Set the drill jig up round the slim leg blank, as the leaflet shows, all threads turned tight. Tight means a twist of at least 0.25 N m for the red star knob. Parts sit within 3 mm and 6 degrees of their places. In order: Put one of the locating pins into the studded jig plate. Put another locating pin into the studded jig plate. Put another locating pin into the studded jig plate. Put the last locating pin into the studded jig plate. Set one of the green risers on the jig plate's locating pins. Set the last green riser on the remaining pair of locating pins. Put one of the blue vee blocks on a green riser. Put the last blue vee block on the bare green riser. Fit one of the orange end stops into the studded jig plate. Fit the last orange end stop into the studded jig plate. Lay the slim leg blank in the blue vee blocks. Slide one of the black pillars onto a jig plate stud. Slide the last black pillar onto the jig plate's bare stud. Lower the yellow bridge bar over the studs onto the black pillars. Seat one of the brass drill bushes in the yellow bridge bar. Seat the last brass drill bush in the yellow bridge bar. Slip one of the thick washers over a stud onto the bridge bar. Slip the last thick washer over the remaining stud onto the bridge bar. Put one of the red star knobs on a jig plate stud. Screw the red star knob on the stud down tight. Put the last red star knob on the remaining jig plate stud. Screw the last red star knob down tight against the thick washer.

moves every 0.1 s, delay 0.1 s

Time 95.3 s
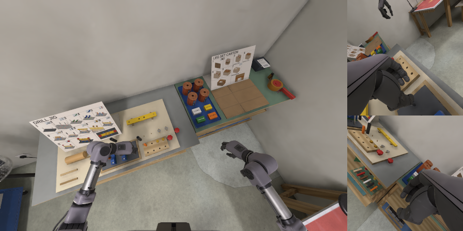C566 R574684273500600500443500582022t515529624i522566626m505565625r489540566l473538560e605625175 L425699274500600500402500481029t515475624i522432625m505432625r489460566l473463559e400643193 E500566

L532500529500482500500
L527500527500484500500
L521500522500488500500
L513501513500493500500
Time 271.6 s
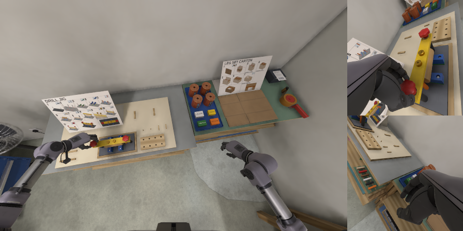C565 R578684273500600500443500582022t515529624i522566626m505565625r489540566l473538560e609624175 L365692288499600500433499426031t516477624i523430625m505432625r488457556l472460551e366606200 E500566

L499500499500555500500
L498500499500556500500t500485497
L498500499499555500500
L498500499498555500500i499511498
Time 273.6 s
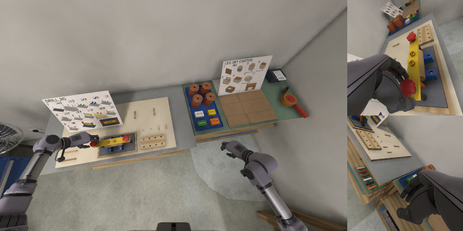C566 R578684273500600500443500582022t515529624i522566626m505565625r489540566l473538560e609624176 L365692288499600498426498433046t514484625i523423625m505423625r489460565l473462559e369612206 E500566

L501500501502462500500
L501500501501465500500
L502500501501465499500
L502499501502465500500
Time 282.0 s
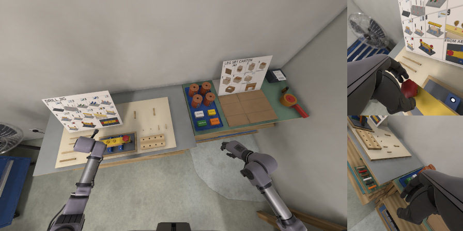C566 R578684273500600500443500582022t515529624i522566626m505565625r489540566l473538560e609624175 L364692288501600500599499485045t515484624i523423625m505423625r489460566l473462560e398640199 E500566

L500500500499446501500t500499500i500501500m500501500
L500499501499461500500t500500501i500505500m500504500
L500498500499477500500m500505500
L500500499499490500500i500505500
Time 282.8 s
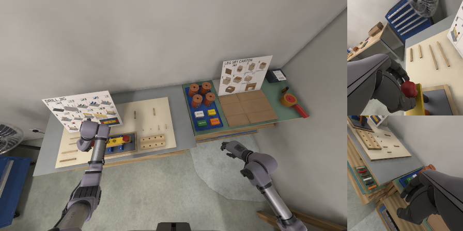C566 R578684273500600500443500582022t515529624i522566626m505565625r489540566l473538560e609624175 L364692288500600500585500553037t515482624i522430625m505430625r489460566l473462559e408643222 E500566

Lt501492499i500504499m500503499r500500499
L499499499500502500500t502480496i499511498m500507498r500500498l500500499
L500500499500506500500t503467490i499517495m500513495l500500497
L500500500500518500500t503468490r500500497
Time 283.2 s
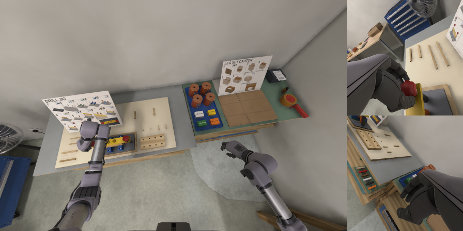C565 R578683273500600500443500582022t515529624i522566626m505565625r489540566l473538560e609624175 L364692288500600500586500551032t515479624i522431625m505434624r489460564l473462558e408643222 E500566

L500500500500536500500t502470490i499517495r500500497l500500498
L500500500500549500500t502474492i499515496m500510497l500500498
L500500499500555500500t502478494i499513497m500509498r500500497l500500498
L500500499500556500500t501481495i499511497m500507498l500500498
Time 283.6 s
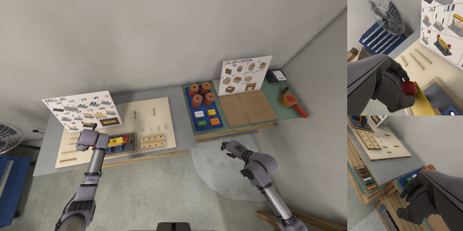C565 R578683273500600500443500582022t515529624i522566626m505565625r489540566l473538560e609624176 L364692288500600500600500499031t515478624i522431625m505434624r489460561l473462555e405644209 E500566

L500500499501556500500t500484496i499510498m500506498r500499497l500499498
L501500499501556500500t499487498i499508499m500504499r500499497l500499498
L501500498500556499500t499488498m500503499l500499498
L501500498500554499500t499489498i499509498r500499498l500499498
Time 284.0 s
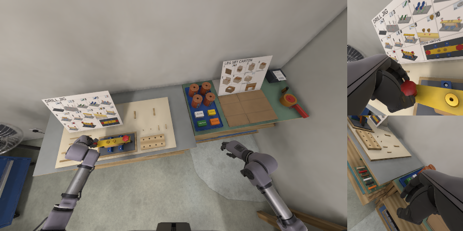C565 R578683273500600500443500582022t515529624i522566626m505565625r489540566l473538560e609624176 L365692289499600500561500421032t516479624i522430626m505433625r488459557l473461552e384627188 E500566

L501501497500551499500t499491498i499508498
L501501497500547499500t499492498i499507498m500503499r500498499l500499499
L500501497500541499500t500493499m500504499
L499501497500537499500t500490498i499510497m500506498
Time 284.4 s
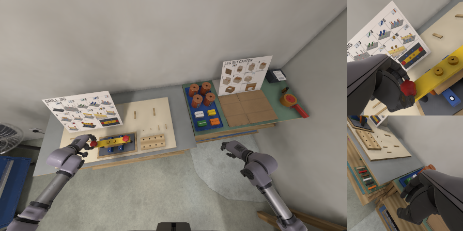C565 R578684273500600500443500582022t515529624i522566626m505565625r489540566l473538560e609624175 L365692288500600500504500400032t515478624i523430626m505432625r488457556l472460551e373614188 E500566

L499501497499534500500t501485497i499513497m500508497
L499501497499534500500t501483496i499514497m500509497
L499501497499536500500t501482496m500509497
L499500497499538500500
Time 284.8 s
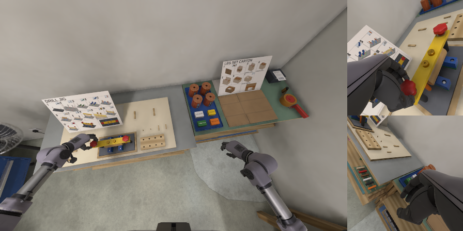C565 R578684273500600500443500582022t515529624i522566626m505565625r489540566l473538560e609624175 L365692288499600500455500410031t515477624i523430626m505432625r488457555l472460551e366605196 E500566

L498500497499543500500t500484496
L498500497499550499500t500485496i499512497
L498500497499554500500t500487497i499511497m500508497
L498501497499555500500t501488498m500508498
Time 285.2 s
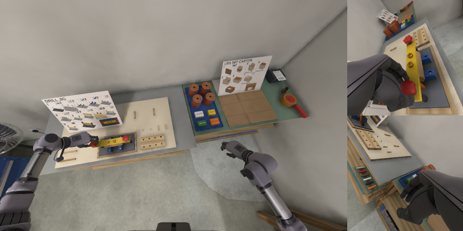C565 R578683273500600500443500582022t515529624i522566626m505565625r489540566l473538560e609624175 L365692288500600501406500466031t514477624i523430626m505432625r488457555l472460551e372617213 E500566

L498501497499556501500i499512497
L498500498498556501500t502487497i499513497
L498500498498543501500
L499500498498526501500t502488498i499511498
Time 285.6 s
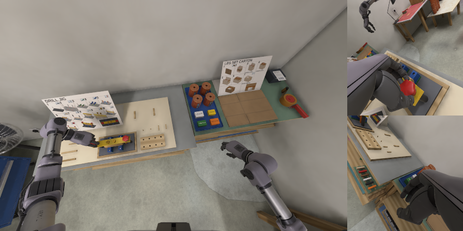C565 R578684273500600500443500582022t515529624i522566626m505565625r489540566l473538560e609624175 L365692288501600501405500532032t514478624i522430625m505432625r488457555l472460551e382623230 E500566

L498500498499512501500t500494499i500504499m500503499
Lt500499500i500499500m500499500
Lt500499500i500498500m500498500
Lt501500500
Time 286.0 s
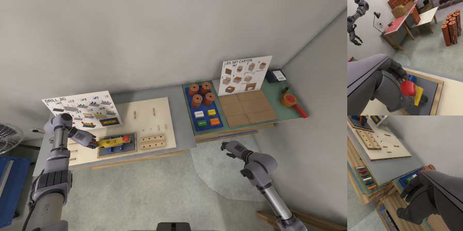C565 R578683273500600500443500582022t515529624i522566626m505565625r489540566l473538560e609624175 L365692287500600501412500547034t513479624i523429626m505431625r488457555l472460551e386625237 E500566

L500500499499496500500t500501500i500499500m500499500
L500500500499491500500t500502500i500498500m500498500
L500500500500477500500t500506500i501494500m500493500r500501502l500501501
L500500500500459500500t501504500m500494500r500501505l500501504
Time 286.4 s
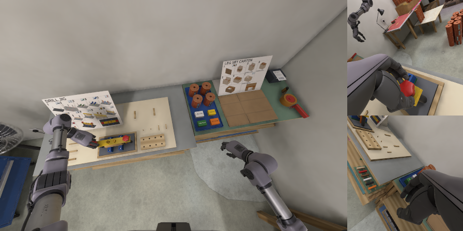C566 R578683273500600500443500582022t515529624i522566626m505565625r489540566l473538560e609624175 L365692287500600500408500538037t514480624i523428626m505429625r488457556l472460551e386624236 E500566

L500500500500449500500t501502500r500501505l501503505
L500499500501445500500i500499500r500501505l501502506
L501499501501444499500r500501505
L501499500501443499500r500501504l500500503
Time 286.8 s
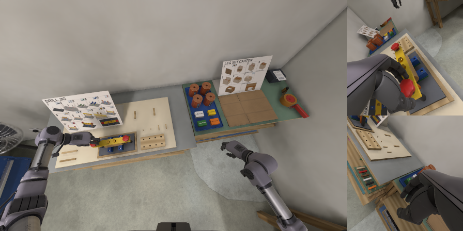C566 R578683273500600500443500582022t515529624i522566626m505565625r489540566l473538560e609624176 L365692287499600499406498467045t514483624i523423626m505423625r488458562l473463557e374619217 E500566

L501500501502449500500r500501503
L501500501502456500500r500501502
L501500501502461499500l500500501
L501500501501463499500
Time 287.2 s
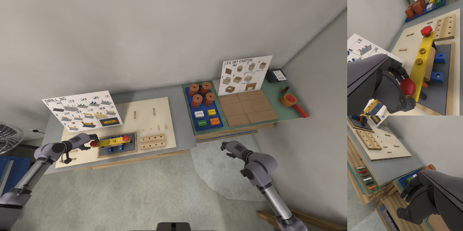C566 R578684273500600500443500582022t515529624i522566626m505565625r489540566l473538560e609624176 L365692288499600499449498414045t514483624i523423626m505423625r489460566l473463559e366606200 E500566

L502500501501466500500
L502499501501465500500
L501499501501463500500
L500500501501458501500
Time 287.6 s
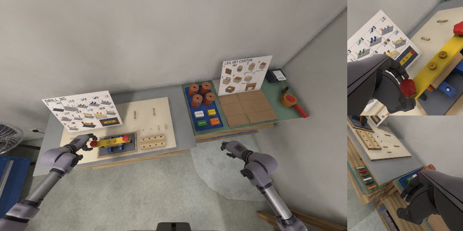C566 R578684273500600500443500582022t515529624i522566626m505565625r489540566l473538560e609624176 L365692288501600499498499400045t514483624i523423626m505423625r489460566l473463560e368609191 E500566

L500501501501454501500
L500500501501450501500
L499500501500447501500
L499500501500445501500
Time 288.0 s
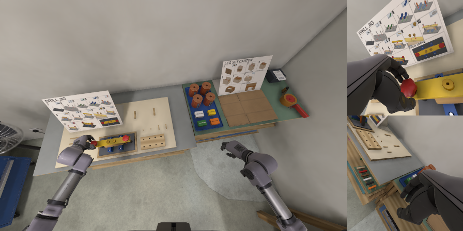C566 R578684273500600500443500582022t515529624i522566626m505565625r489540566l473538560e609624175 L365692288501600500562500421045t514483624i523423626m505423625r489460566l473463560e381624187 E500566

L499500501500445501500
L499500500499445501500
L500500500499445500500
L501500500499444500500
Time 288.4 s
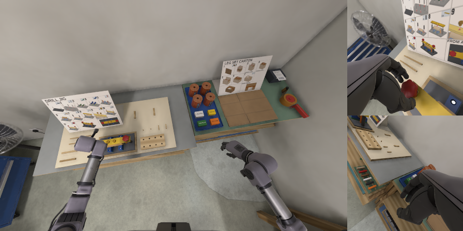C566 R578684273500600500443500582022t515529624i522566626m505565625r489540566l473538560e609624175 L364692288500600501599500489045t514483624i523423626m505423625r489460566l473463560e399641200 E500566

L501500500498448500500t501498500i500503500m500502500
L500500500498464500500t501499500i499505500m500505500
L500500500499480500500i499506500
L501500499499492500500i499506500m500505500
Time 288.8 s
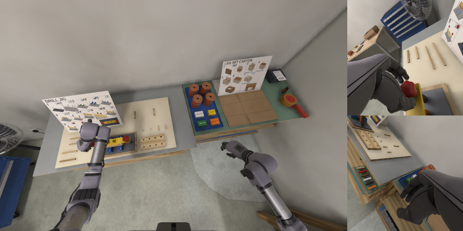C565 R577684273500600500443500582022t515529624i522566626m505565625r489540566l473538560e609624175 L364692288500600501586499551040t515483624i523427626m505427625r489460566l473463560e407644221 E500566

Lt500499500i500501500m500500501
Lt501489499i500504499m500504499r500500499l500500499
Lt502477495i499510497m500509497r500500497l500500497
Lt503467489i499516495m500515494
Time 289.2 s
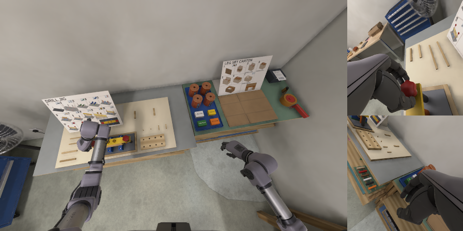C566 R578684273500600500443500582022t515529624i522566626m505565625r489540566l473538560e609624175 L364692288500600500585500553033t515479624i523430625m505432624r489460565l473463559e408644222 E500566

Lt503468489i499517495m500513495r500500497
L499500499500503500500i499518495r500500497l500500498
L499500499500507500500t502470490m500512496l500500498
L499500499500521500500t502473492i499516496m500511497r500500497l500500498
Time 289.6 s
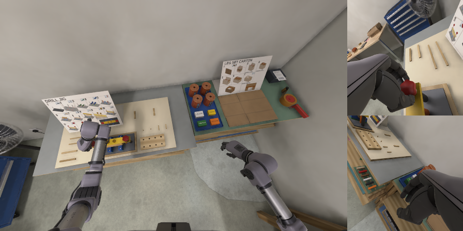C565 R578683273500600500443500582022t515529624i522566626m505565625r489540566l473538560e609624175 L364692288500600500586500551031t516477624i522431625m505433624r489460561l473463556e408644222 E500566

L499500500500540500500t501476494i499513497m500508498r500499497l500500498
L499500499500552500500t502480495i499511498m500507498l500499498
L500500499500555501500t502485496i499508498m500504498r500499497l500499498
L500501499500555500500t501488498i500506499m500502500r500499498l500499498
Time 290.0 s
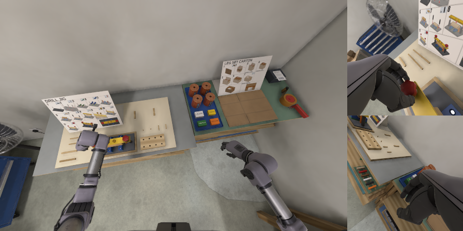C565 R578683273500600500443500582022t515529624i522566626m505565625r489540566l473538560e609624176 L364692288500600500599500485031t515478624i522431626m505433625r488459558l473462553e401642203 E500566

L500501499500556500500t500491499i500505499m500501500
L501500499500557500500t500489498i499507498m500503499r500499499l500499499
L501501498500557499500t500485497i499509498m500504499
L501501498500555499500t500486497l500499499
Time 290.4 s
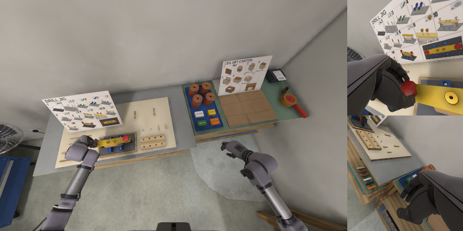C565 R578684273500600500443500582022t515529624i522566626m505565625r489540566l473538560e609624176 L365692289499600499566500425032t516478624i523430625m505432625r488458556l473461552e388632190 E500566

L501500498501550499500t500485497i499511498m500506498r500499500l500499499
L501501498501545499500
L500501498500541499500
L500501497499537500500t501487497
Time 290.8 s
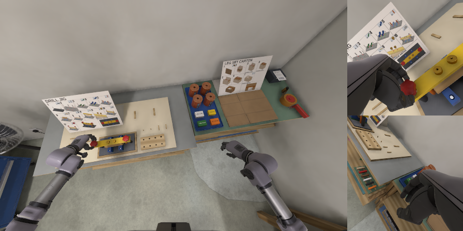C565 R578684273500600500443500582022t515529624i522566626m505565625r489540566l473538560e609624175 L365692288500600500502500400032t515477624i523430626m505432625r488457556l472460551e372614188 E500566

L499501497499536500500t501488497i499510497m500506498
L499501497499536500500t501489498i499509498m500505498
L499501497499537499500i499510498
L500501497499539499500t500486497i499512497m500507498
